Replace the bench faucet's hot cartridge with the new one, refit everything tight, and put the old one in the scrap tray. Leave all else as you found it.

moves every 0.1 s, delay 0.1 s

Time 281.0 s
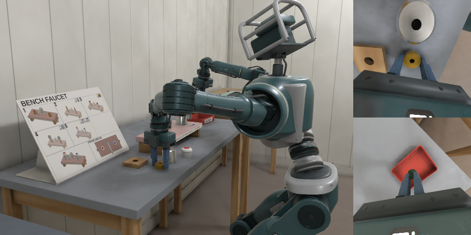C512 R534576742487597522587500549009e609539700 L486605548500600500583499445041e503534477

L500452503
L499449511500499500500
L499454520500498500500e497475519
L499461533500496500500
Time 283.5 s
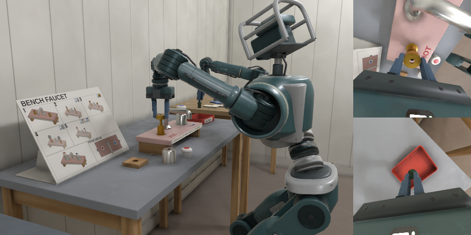C512 R534576741487597522587500549009e609539700 L484573603500600500595500468041e498514530

L500505500
L500505500
L500505500
L500505500
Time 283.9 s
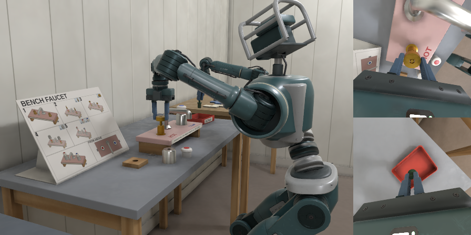C512 R534576742487597522587500549009e609539700 L484575603500600500595500468041e497515530

L500506500
L500506500
L500506500
L500505499
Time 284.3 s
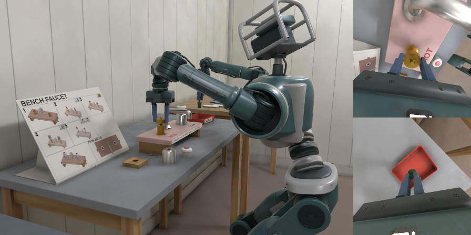C512 R534576742487597522587500549009e609539700 L484577603500600500595500468041e497516530

L500505499
L500505500
L500506500
L500506500
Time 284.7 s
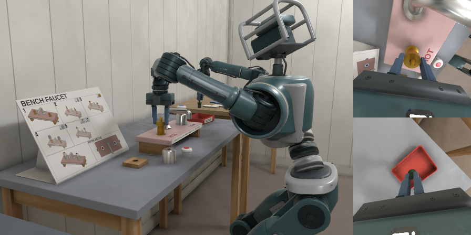C512 R534576742487597522587500549009e609539700 L484580603500600500595500468041e496517530

L500505500
L500505500
L500505500
R500497500 L500500500
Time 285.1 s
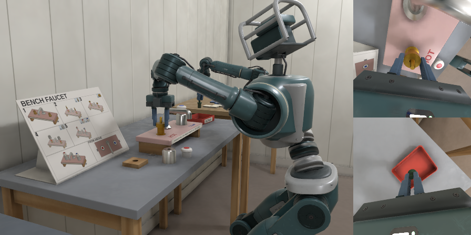C512 R534576741487597522587500549009e609539700 L484581603500600500595500468041e496517530

hold
hold
hold
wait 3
L500501500500504500500
